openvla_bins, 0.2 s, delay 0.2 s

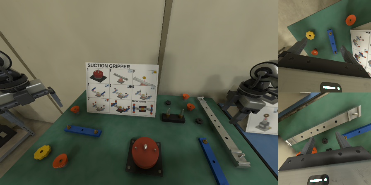R 404 98 417, 0 79 61, -28 58 -76, 70. L -381 78 363, 0 79 61, 65 -47 60, 110. Base. Head 5 38. Camera 453, 0 -79 -61

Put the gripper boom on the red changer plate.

129 129 134 128 151 146 162 128 128 128 128 128 128 255 128 128 128 128 128
